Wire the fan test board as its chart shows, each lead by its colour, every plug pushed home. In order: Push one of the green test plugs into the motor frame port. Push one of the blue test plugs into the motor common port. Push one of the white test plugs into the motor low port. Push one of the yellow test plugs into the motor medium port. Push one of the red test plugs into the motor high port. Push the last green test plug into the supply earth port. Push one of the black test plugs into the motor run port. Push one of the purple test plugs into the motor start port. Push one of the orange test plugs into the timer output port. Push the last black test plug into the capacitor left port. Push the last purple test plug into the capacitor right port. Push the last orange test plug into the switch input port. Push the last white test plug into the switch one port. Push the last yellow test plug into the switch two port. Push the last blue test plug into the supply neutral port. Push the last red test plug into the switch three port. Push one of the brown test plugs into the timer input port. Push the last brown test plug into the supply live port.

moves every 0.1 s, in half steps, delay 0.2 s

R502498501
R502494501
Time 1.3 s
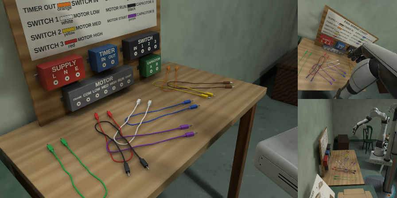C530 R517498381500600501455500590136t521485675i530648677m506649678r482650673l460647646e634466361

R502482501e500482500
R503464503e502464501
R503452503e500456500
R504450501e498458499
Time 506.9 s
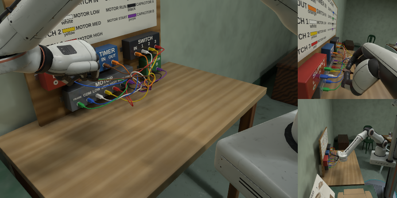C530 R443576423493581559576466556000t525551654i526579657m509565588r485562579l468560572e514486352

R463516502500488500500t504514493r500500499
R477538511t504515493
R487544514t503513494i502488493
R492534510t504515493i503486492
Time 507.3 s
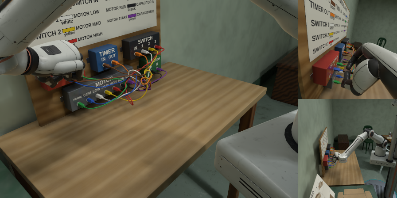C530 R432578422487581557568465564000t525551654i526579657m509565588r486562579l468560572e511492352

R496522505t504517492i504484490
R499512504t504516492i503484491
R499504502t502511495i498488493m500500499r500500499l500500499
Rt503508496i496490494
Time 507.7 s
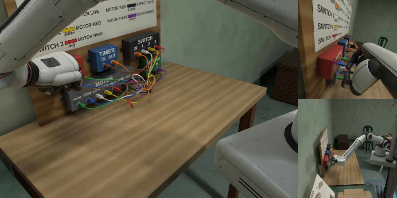C530 R430586424487581558568465564000t526552654i534578657m509565588r486562579l468560572e508496353

Ri502491495l501500500
Rm500500501
Ri501491495
Rr500500501
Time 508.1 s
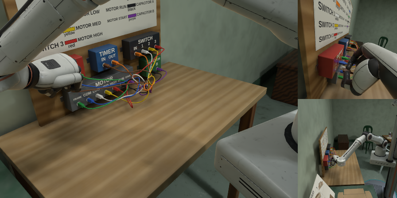C530 R429586424487581557568465565000t526551654i526579657m509565588r486562578l468560571e508496353

hold
hold
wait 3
R500498500498494499500
R497498501496490499500
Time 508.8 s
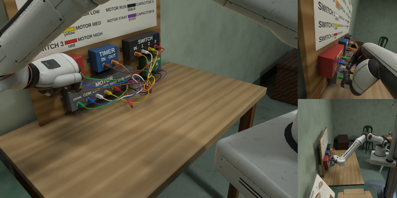C530 R429586424487581557568465565000t526551654i526579657m509565589r486561579l469560572e508496353

R497496501497490497500t502511496i502490495
R497498501499490497500t502510496
R497498503t502511496
R496498507t503510496
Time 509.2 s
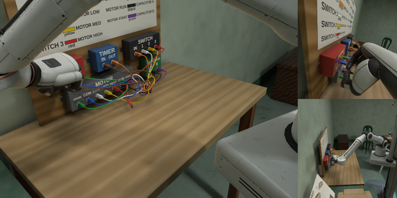C530 R428586425484582555563465570000t526551654i526579657m509565589r486561579l469560572e510494353

R494496506i502491495
R494498504t502509496
R499498504
R503500503
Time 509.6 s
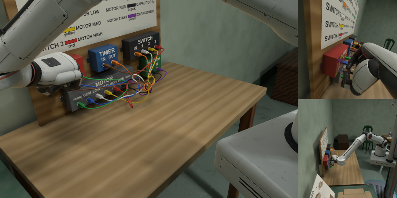C530 R426586426484582555562465571000t526551654i526579657m509565589r486561579l469560572e509495354

R505500504t503510495i502489494m500499500
R505502504t503510496i501490495
R503500503i501489494
R501498503t503513495i502487493
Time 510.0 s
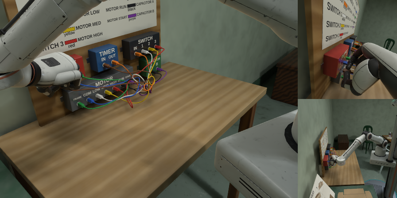C530 R427587427484582555562465571000t525552654i527579657m509564589r486561579l469560572e509495354

R497496501t503512495i502488494r499500499
R496494499t503513494i502488493
Rt503515493i503486492
Rt503517492i503484490
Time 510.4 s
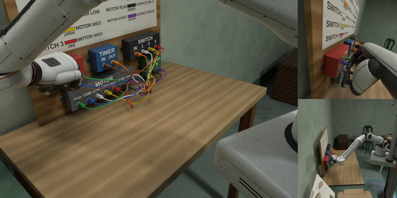C530 R426586427483582555562465571000t525552654i526579657m509564589r485561579l469560572e509496354

Rt504519491i504482489
Rt504520489i504480487
hold
hold
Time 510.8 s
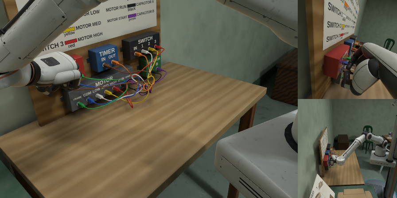C530 R426586427484582555562465570000t525552654i526579657m509564589r485561579l468560572e509496354

hold
hold
hold
hold
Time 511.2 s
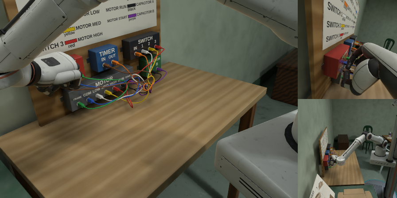C530 R426586427484582555562465570000t526552654i528579657m509564589r485561579l468560572e509496354

R496496501
R494496500
R491496501
R489496501
R489498502
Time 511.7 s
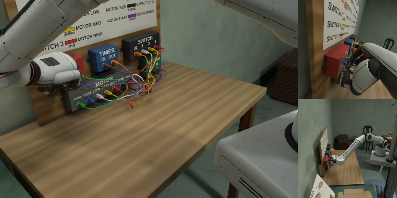C530 R426586427484582555562465570000t526552654i528579657m509564589r485561579l468560572e508497354

R489498501
R489498501
R487498502
R487498502
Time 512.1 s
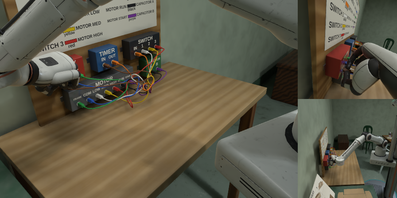C530 R425586428484582555563465570000t526553654i528580657m509564589r485561579l468560572e508498355

R486498504t502519490
R485498506
R485498506
R487498506
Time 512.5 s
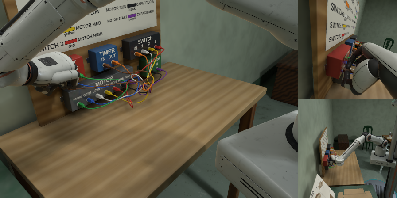C530 R424586428484582555563466570000t525554653i528581657m509564589r485561579l468560572e507499355

R489498502
hold
hold
R490496503
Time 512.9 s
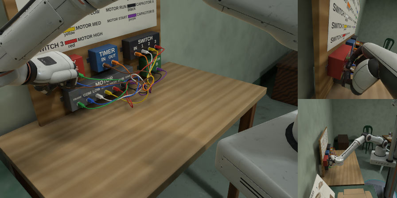C530 R423586429484582555563466570000t524554653i528581657m509564589r485561579l468560572e507500355

R490494505
hold
R490492503
R489496502
R487498502
R489502502
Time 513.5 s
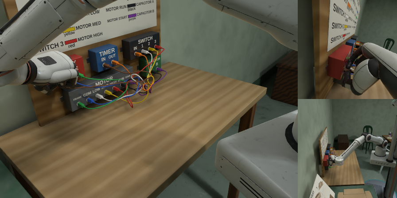C530 R423586429484582555563465570000t524554653i528581657m509564589r485561579l468560572e507500355

R492504506
R493502508
R495500509499498497500
R493498508
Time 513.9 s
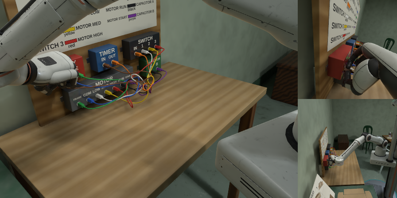C530 R423586429484582555563466570000t524554653i528581657m509564589r485561579l468560572e507500355

R494496506
R492496506
R490498505
hold
hold
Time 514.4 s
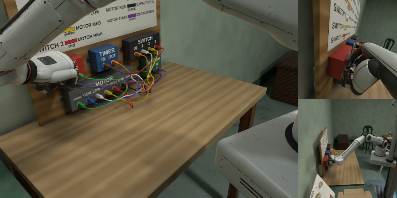C530 R423586429484582555563465570000t523554653i528581657m509564589r485561579l468560572e507500355

R496496505t502509496i501488494
R502496507t501500500i500499500
R502496507t500499500i500501500
R502496505t500499500i500502500
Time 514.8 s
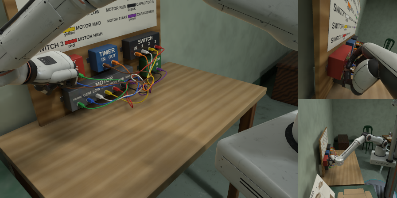C530 R423586429484582555562465570000t523553653i528581657m509564589r485561579l468560572e507499355

Rt500499500i500503500
Rt501498499i500503500
Rt501493501i498508500m500499506r500498505l501498505
R502496501t501492501i497508500m500499508l500498504
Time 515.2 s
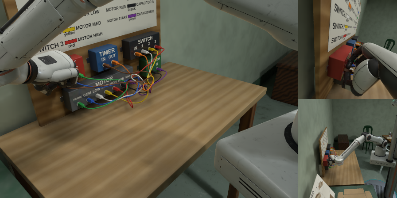C530 R423586430484582555562465571003t523549653i528584657m509564589r485561579l468560572e507499355

R503490497t501495501i497507500m500501510r500497510l500498506
R508484490t501499500i499501500m500500509r500499506l501499503
R517476482i500498500m500499507r500500505l502497505
R524474474t500501500i500497500m500500503r500500503l502498504
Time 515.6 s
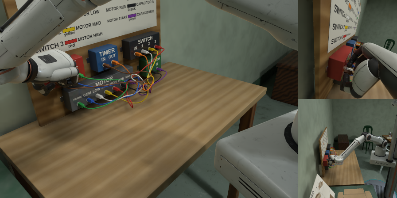C530 R424584429484582555562465571013t524543654i525592657m509563600r485558588l468557578e508497355

R526472473m500500502r500500503l501499505
R526478473m500500502r500500502
R519486483r500499502
hold
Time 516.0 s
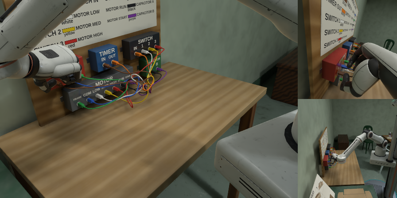C530 R429579423483582555562465571010t524544654i525589657m509562605r486558592l470555584e512489352

hold
hold
R519494500497500501500t500497501i500503500
R537490498495498502500t499491500i499508499
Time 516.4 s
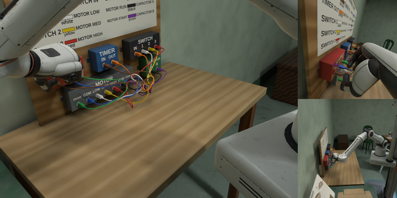C530 R429579423484582555562465571010t524544654i525589657m509562605r486557593l470555584e512489352

R556484496492496504500t498486504i498513503
R569482496492496504500t497487508i498510506
R584478495490494505500i498508508
R595478495489494507500
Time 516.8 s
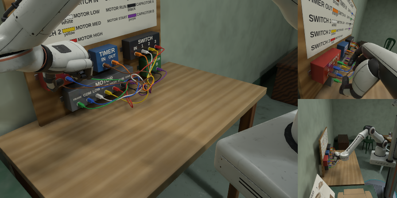C530 R440577423480584550560470574030t523531659i523602660m509562605r486557593l470555584e521477352

R605476496487494506500
R606478494487494506500
R608476495487494506500t500499501
R610478494487494506500
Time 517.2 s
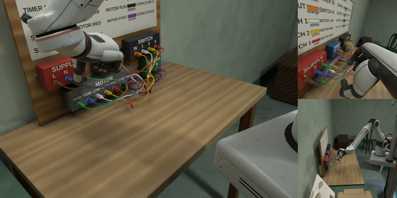C530 R460573422472587541557480580035t521528663i522606665m509562605r486557593l470555584e541460351

R612478494487494508500
R608482493489494509500
R597484493491494507500
R587486494492496506500
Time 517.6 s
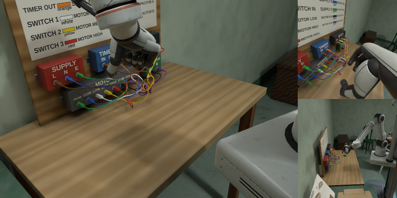C530 R484569420464588532553492584036t521527664i522606665m509562605r486557593l470555584e567449347

R569490496494496504500
R552492497495498502500
R526496498
R508498501
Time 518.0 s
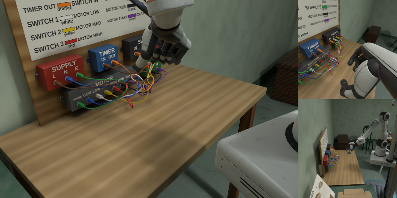C530 R499567419459588526550498586036t521527664i522606665m509562605r486557593l470555584e585447342

R500500500501500498500
hold
hold
hold
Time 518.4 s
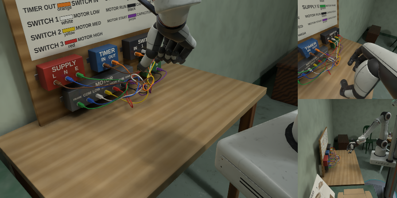C530 R500567418460588526550498586036t521527664i522606665m509562605r486557593l470555584e586447342

hold
hold
hold
hold
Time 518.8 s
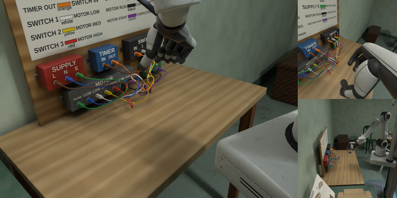C530 R500567418460588526550498586036t521527664i522606665m509562605r486557593l470555584e585447342

hold
hold
hold
hold
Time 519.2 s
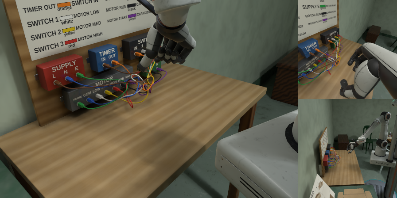C530 R500567418460588526550498586036t521527664i522606665m509562605r486557593l470555584e585447342

done
